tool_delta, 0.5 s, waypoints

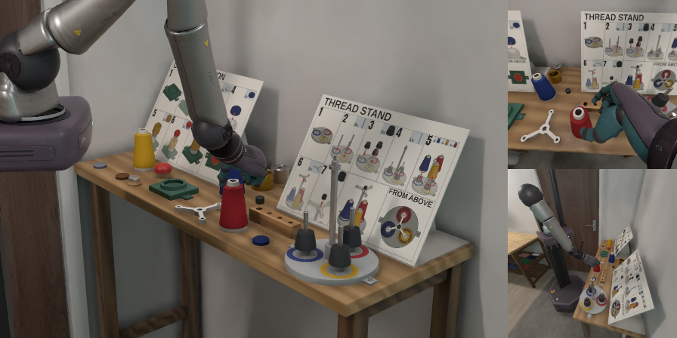R -33 547 1540, -24 82 52, 91 0 42, 38, tips 15 10 124, 15 83 126, 7 43 74, -10 41 66, -22 39 59. Base. Camera 674, 0 32 95, 100 0 0

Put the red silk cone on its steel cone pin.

R505501541500500500499t500500500i500500500m500500500r500500500l500499499 B500500500
